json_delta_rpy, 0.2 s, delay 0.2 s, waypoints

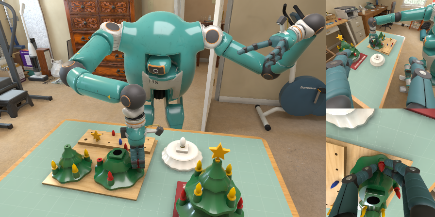R 589 -115 63, 0 1 -100, 100 5 1, 14, tips 0 -16 146, 12 16 147, -12 14 146. L 428 290 365, 19 -89 -40, -98 -19 -4, 126, tips 0 75 145, 12 -74 147, -12 -74 147. Base. Camera 1129 -82 553, -87 8 -48, 8 100 1

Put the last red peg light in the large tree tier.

{"right": {"position": {"x": -0.2, "y": -0.1, "z": 20.0}, "grip": 0.14, "thumb": {"thumb_x": 0.0, "thumb_y": -2.6, "thumb_z": 0.0}, "index": {"index_x": 0.0, "index_y": 1.5, "index_z": -0.2}, "middle": {"middle_x": 0.0, "middle_y": 3.3, "middle_z": 1.0}}, "left": {"position": {"x": -0.3, "y": 0.1, "z": 0.1}, "rotation": {"roll": 0.0, "pitch": 0.0, "yaw": 0.1}}, "base": {"forward": -0.4, "left": -0.2, "turn_left": 0.0}}
